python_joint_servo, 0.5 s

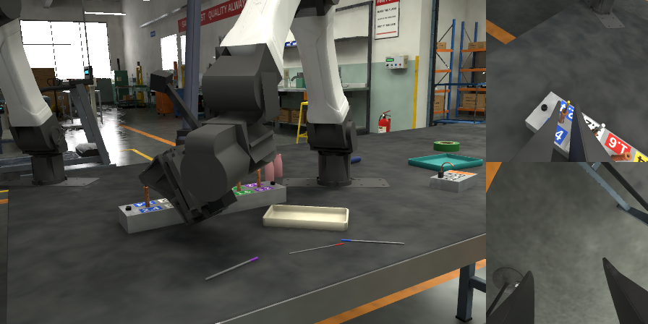R joints 1 22 78 79 92 3, 393 -297 123, 3 -4 -100, 3 100 -4, 75. L joints 21 28 109 51 31 80, 309 24 74, -37 -77 -51, -90 44 0, 15. Camera 868 246 208, -97 -15 -20, -14 99 -3
right.servo_j([0.024, 0.381, 1.358, 1.374, 1.613, 0.054])
right.gripper.move(0.075)
left.servo_j([0.367, 0.495, 1.902, 0.883, 0.547, 1.403])
left.gripper.move(0.015)

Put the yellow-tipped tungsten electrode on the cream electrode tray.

left.servo_j([0.367, 0.499, 1.913, 0.868, 0.547, 1.418])
left.gripper.move(0.001)
